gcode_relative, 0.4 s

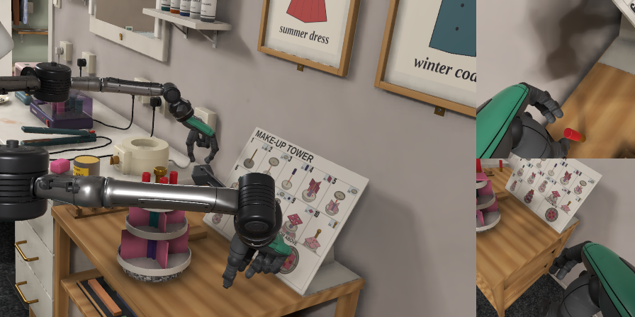R 543 -505 952, -17 24 -96, 82 57 0, 38, tips 15 21 124, 23 74 125, 6 73 125, -10 40 66, -21 39 60. L 767 304 855, -1 -1 -100, -99 13 1, 30, tips 15 -25 124, 23 -69 125, 7 -69 125, -10 -40 66, -21 -40 59. Base. Camera 171 -1254 1432, 40 86 -32, 92 -38 11

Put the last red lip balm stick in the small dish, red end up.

T1 G91 G1 X0.0 Y0.0 Z0.0 A0.0 B0.0 C0.0 S38.2
T2 G91 G1 X3.3 Y5.8 Z-6.9
